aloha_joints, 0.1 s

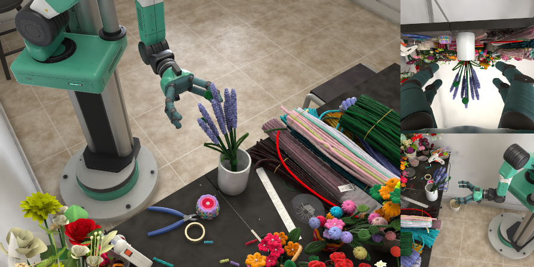R joints -87 45 136 -134 82 90, 261 500 107, 74 65 -16, -66 75 0, 106, tips 18 -61 146, 18 61 147, -18 61 147, -18 -61 146. Torso joints 652. Camera 895 616 765, -64 -11 -76, -17 98 0
[-1.526, 0.792, 2.365, -2.341, 1.423, 1.579, 0.84, 0.018, -0.061, 0.146, 0.018, 0.061, 0.147, -0.018, 0.061, 0.147, -0.018, -0.061, 0.146, 0.652]

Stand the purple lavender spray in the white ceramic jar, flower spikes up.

done
